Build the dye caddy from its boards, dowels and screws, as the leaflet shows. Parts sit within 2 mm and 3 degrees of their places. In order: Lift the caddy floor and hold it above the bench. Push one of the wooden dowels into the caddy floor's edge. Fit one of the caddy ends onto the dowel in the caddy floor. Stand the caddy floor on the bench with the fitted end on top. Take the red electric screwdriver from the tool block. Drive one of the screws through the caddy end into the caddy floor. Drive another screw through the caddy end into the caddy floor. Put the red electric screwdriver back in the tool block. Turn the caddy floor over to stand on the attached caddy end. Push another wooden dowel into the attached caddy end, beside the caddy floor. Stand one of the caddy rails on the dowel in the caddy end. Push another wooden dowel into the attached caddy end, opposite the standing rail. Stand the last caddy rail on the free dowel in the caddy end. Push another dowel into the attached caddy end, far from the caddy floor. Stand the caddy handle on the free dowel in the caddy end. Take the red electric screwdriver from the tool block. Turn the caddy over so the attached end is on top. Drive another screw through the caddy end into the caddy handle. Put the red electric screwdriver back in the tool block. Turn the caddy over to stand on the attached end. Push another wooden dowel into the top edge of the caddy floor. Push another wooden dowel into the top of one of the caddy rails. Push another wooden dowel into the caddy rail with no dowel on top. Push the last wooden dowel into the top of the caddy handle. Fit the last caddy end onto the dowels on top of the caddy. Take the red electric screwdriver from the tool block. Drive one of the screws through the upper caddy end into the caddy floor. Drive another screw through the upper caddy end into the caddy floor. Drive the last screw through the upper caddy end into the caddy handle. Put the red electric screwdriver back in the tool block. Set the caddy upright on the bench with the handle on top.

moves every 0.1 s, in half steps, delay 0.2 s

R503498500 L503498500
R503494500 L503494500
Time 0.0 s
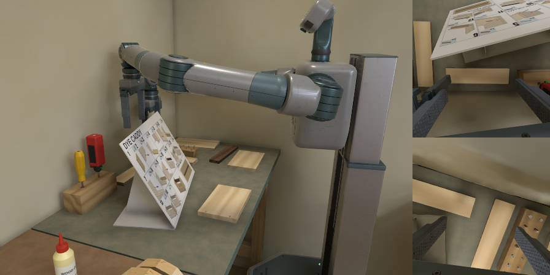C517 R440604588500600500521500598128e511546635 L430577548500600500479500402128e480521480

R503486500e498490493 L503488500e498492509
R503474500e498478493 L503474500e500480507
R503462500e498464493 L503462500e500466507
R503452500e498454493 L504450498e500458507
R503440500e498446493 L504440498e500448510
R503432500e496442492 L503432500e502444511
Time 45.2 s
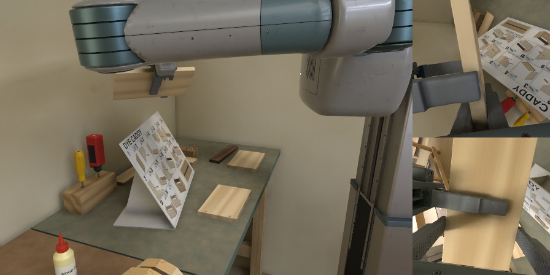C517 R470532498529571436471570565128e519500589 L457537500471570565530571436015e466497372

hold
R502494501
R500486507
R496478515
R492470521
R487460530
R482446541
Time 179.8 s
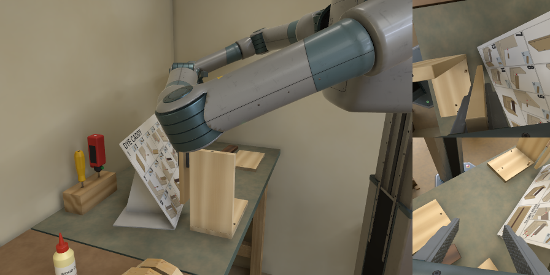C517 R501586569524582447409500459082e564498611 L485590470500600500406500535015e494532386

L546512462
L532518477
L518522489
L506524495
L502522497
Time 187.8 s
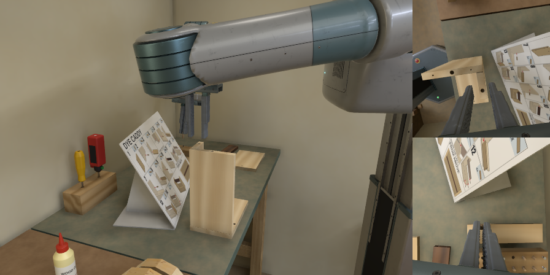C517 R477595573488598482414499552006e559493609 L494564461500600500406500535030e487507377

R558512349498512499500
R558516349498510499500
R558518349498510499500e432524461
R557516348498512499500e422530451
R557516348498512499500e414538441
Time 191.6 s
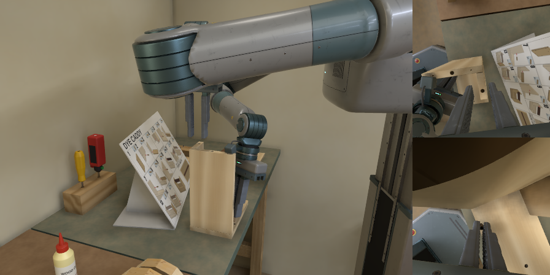C517 R522623454484598486437501577006e513541544 L494564461500600500406500535030e487506377

hold
R503506500
R503504500501500498500
hold
hold
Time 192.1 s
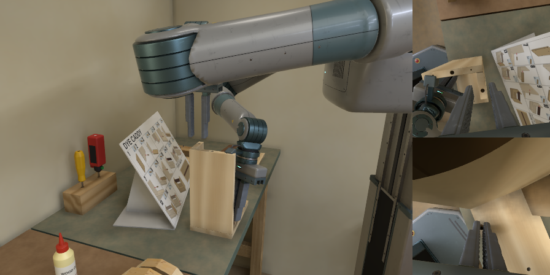C517 R521625454483598485437501577006e514542544 L494564461500600500406500535030e487506377

R503514500
R503522500
R503522500
hold
hold
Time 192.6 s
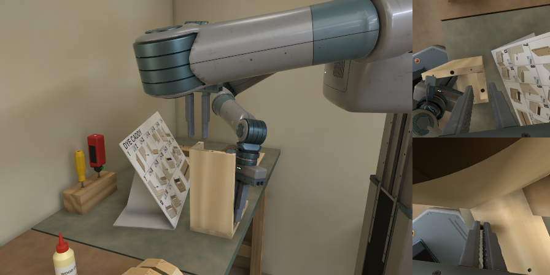C517 R521627454484598486437501577006e515543544 L494563461500600500406500535030e487507377

R503506500
R503500500501500498511
R503498500
hold
hold
R503494500
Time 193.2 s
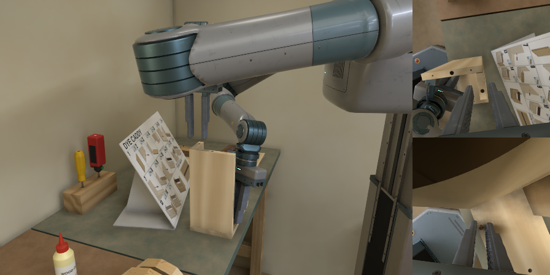C517 R521627454484598486437501577017e515543544 L494564461500600500406500535030e487507377

R503482500
R502466501e488478503
R496450512e484464515
R487438528e484452531
R477434548e489440554
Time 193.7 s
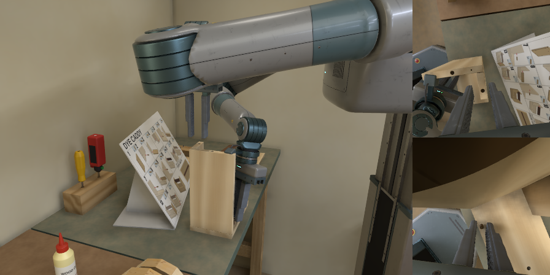C517 R522624454484598486437501577017e514542544 L494563461500600500406500535030e487506377

R470430563e494430571
R470424570501496498500
R469418574504492498500
R462418591507488498500
R453424612507484498540
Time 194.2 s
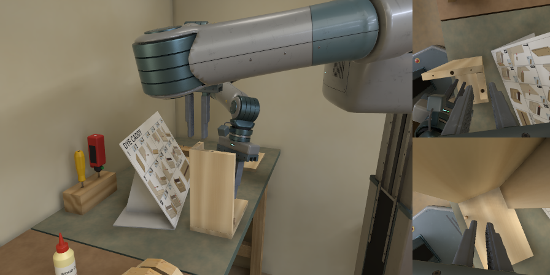C517 R517610464484598486436501577017e512529555 L494564461500600500406500535030e487507377

R445432631507484498540e549390619
R442440641508484496540
R439448644508486496517
R439452644505486496500
R439454644505486496500
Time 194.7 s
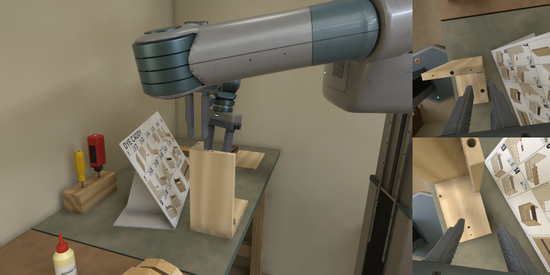C517 R506594489488599489428499570062e519506578 L494564461500600500406500535030e487507377

R438456646507486498500
R437456645507486498500e570450557
R437458645507486498500e562458547
R437458645507488498500e554464538
R438460646507488498500
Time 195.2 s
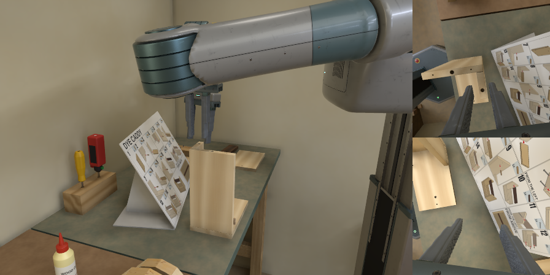C517 R492584522491599492421498561070e538492598 L494563461500600500406500535030e487507377

R438468646507486498500
R438482646505486496500
R440514640505486496500
R441548636507486498500e488516493
R445578626507486498500
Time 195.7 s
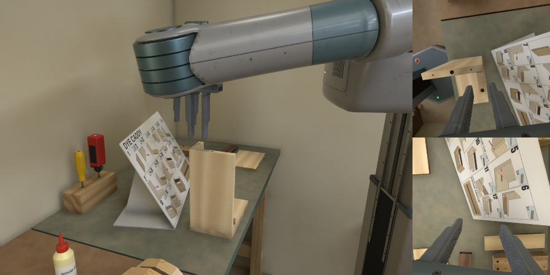C517 R478577554495600494415499553070e549487605 L494563461500600500406500535030e487506377

R449594619507486498500
R455608611507486498500
R460618597507484498500
R469622574507488498500
R481616548506490499500e448568453
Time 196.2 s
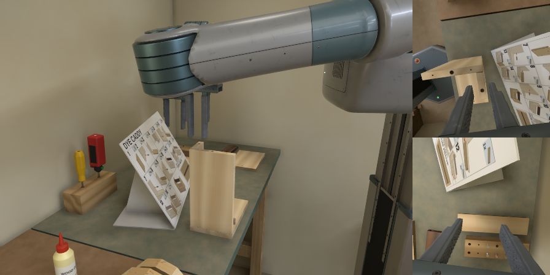C517 R465593583499600497410500544070e544494602 L494564461500600500406500535030e487507377

R489592524e462554461
R496562509
R499530502
hold
R502500497
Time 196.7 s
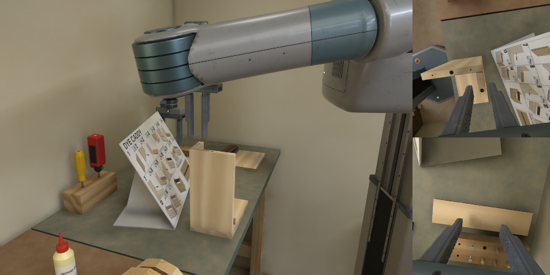C517 R461615594501600499408501538070e536507594 L494564461500600500406500535030e487506377

hold
hold
hold
hold
R502496497
R502496494
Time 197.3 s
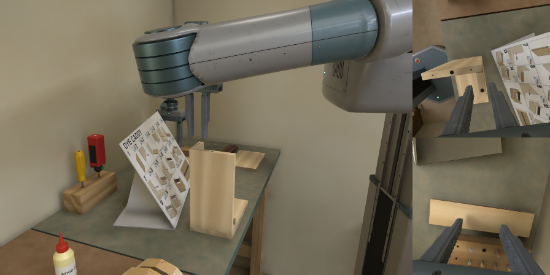C517 R461617594500600500408500538070e536508594 L494564461500600500406500535030e487507377

hold
hold
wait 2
R502510497
R501526498
R502546497
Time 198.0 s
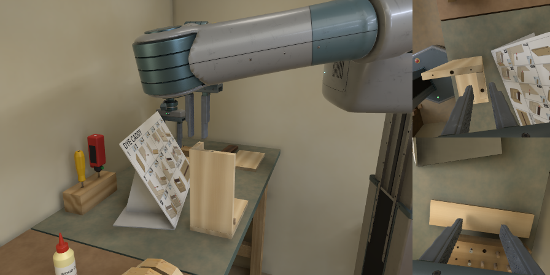C517 R461617594500600500408500538070e536508594 L494564461500600500406500535030e487507377

R501556498
R502548497
R502534497502500501500
R501520498
R503514500
